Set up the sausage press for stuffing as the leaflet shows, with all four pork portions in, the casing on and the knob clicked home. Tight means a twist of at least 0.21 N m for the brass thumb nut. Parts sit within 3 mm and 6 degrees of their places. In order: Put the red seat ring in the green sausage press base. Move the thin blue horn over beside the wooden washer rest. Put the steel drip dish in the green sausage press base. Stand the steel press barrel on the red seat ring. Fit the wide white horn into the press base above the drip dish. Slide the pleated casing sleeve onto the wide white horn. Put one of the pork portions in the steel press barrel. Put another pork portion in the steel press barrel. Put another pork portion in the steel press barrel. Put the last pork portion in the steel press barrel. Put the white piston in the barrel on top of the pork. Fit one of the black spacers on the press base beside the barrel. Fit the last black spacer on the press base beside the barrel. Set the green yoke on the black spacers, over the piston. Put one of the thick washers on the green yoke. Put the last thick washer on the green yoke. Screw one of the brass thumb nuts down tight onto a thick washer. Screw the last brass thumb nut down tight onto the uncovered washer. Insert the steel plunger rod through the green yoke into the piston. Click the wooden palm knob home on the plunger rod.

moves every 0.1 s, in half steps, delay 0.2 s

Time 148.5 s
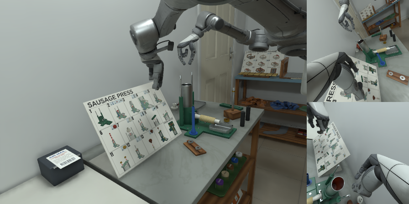C517 R541530510500600500400500506009t515530634i517563635m507547577r489544569e648510528 L501545436500600500478500402020t516475622i517424623m507453580r489457571e527471334

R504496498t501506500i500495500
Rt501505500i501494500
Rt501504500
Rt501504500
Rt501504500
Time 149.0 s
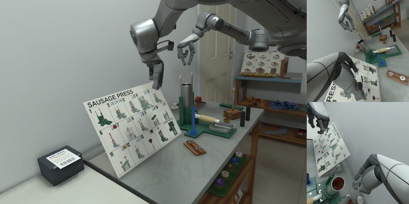C517 R541530510500600500400500506000t516537634i518558636m507547580r489544571e648510528 L502545436500600500478500402020t516475622i517424623m507453580r489457571e527471334

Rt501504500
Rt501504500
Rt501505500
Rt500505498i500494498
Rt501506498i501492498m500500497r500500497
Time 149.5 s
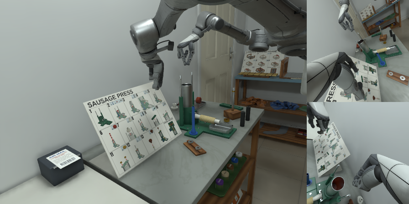C517 R541530510500600500400500506000t517542635i518556636m507547580r489544571e648510529 L502545436500600500478500402020t516475622i517424623m507453580r489457571e527471334

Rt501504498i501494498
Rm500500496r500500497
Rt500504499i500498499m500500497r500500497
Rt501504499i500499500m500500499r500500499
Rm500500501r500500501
